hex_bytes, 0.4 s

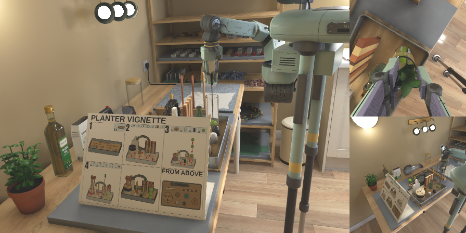R 147 346 1323, 0 99 10, 97 -3 25, 25. Base. Camera 625, -3 37 93, 100 7 0

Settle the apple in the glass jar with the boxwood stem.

7D17F27BF800800800E4C800800800
